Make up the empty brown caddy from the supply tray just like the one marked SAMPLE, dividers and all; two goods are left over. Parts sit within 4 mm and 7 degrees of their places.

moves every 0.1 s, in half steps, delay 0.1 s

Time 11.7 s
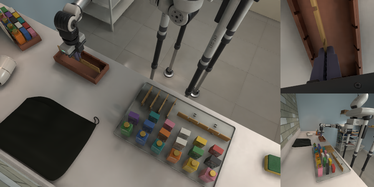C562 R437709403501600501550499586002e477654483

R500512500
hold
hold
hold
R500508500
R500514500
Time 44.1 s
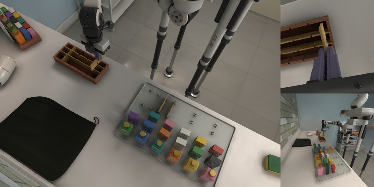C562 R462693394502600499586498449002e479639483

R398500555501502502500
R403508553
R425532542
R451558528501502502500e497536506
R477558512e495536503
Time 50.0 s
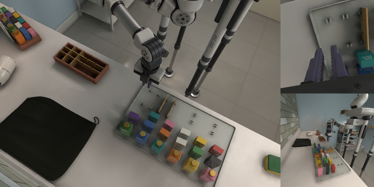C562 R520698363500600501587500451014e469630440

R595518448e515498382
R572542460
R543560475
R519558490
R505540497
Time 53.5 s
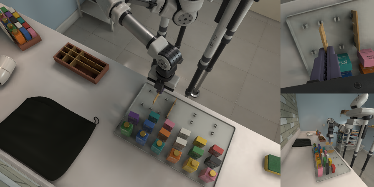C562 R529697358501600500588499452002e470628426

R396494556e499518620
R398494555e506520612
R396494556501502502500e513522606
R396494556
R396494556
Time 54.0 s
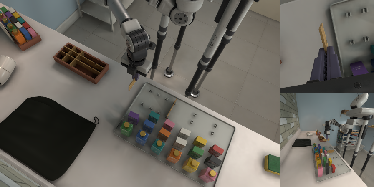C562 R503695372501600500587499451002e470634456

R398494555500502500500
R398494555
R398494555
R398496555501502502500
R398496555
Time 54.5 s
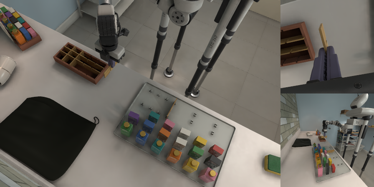C562 R477693386502600500587498450002e476639477

R399494557503504501500
R400498555
R405508552500502500500
R426534541
R450558526
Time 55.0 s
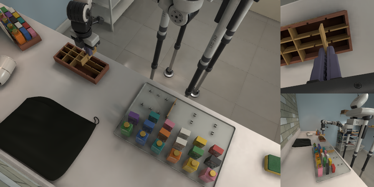C562 R451693400502600500585499448002e480642485

R476558510e496538505
R493542504e497528504
R500520500
hold
hold
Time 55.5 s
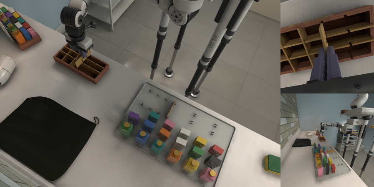C562 R445704403501600500585499448002e479649486

R502504499500498500500
R502510499500496500500
R500516500
R500518500
R500520500
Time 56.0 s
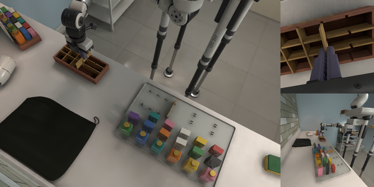C562 R445706403501600500586499449002e479650486

R500518500
R500516500
R500514500
R500516500
R500516500
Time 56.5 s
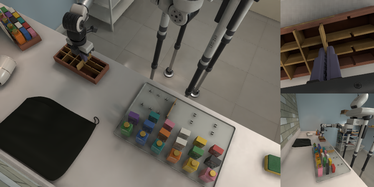C562 R445710403501600500586499449002e479652487

R500510500
hold
R500500500
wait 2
R500508500
R500516500
R500518500
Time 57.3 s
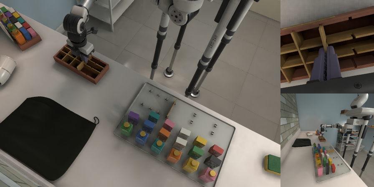C562 R445713403501600500586499449002e479653487

R500516500
R501510502
R501506502500500500512
hold
hold
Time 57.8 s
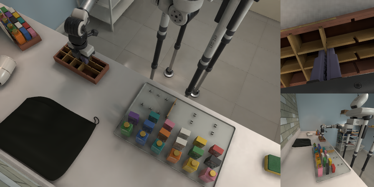C562 R445716403501600500586499449002e479655487

hold
hold
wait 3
R500488500
R500472500
R502444499
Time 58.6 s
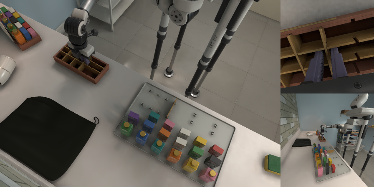C562 R445715403501600500586499449014e479654487

R507424496
R531420482
R559436467
R584462454500498500500
R594486446
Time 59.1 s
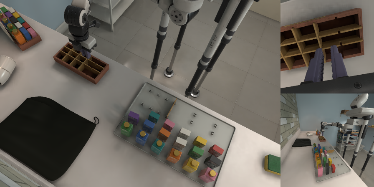C562 R451699400501600500586499449014e479645486

R601500443
R602502445
R602500445e477492451
R600500445500498500500
R599500444
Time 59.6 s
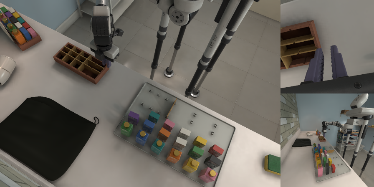C562 R476697387501600500587499450014e475641477

R602500445
R602500445
R602502445
R600502445499498498500
R602500445
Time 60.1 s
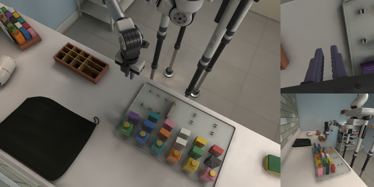C562 R502698373500600501587500451014e469636457

R602500445
R602500445e503484376
R600502445
R600502445500498500500
R598506446
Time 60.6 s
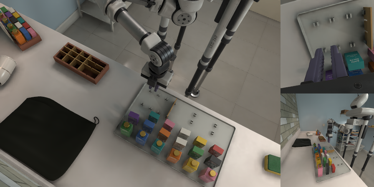C562 R527698359501600501587500451014e469631428

R593516449
R570542461
R542562476
R518560491
R505540497
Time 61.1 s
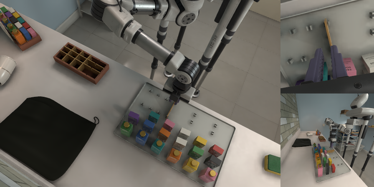C562 R547705349500600501588500452014e476631402

R502520499
hold
hold
hold
hold
R498510501
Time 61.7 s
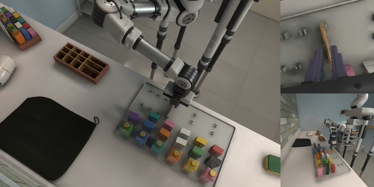C562 R548711348500600501588500452014e476633400

R498520501
R500526500
R500526500
R500520500
R500514500
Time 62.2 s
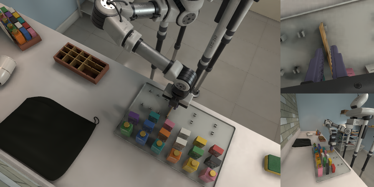C562 R548715348500600501588500452014e476635399

R500506500
hold
hold
R500500500500500500486
hold
hold
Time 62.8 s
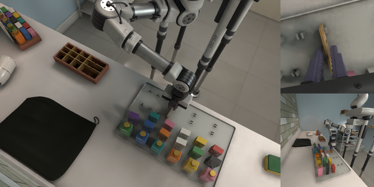C562 R548717348500600501588500452014e476636398

hold
hold
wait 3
R500488500
R500470500
R500444500e500480513
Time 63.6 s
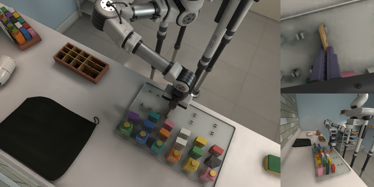C562 R548717348501600501588500452002e476636398

R495424503
R472416515
R447424528
R421450543500502500500
R405476552
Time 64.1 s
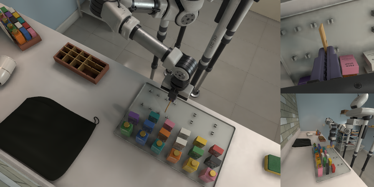C562 R543699351500600500588500452002e474629409

R398492555
R398494555e481522623
R398494555503502501500e489526616
R397494554
R397496554501502502500
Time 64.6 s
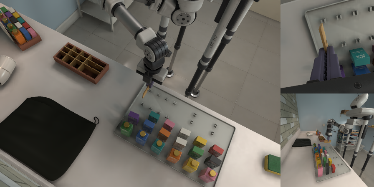C562 R515695366501600501587499451002e468634445

R398496555
R400494555500502500500
R400494555500502500500
R400494555
R398494555501502502500
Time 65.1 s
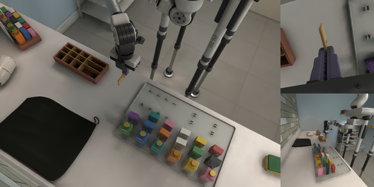C562 R492694378501600500586499450002e471638466

R397494554
R397494554501502502500e521520552
R402500554
R407510551500502500500
R428534540
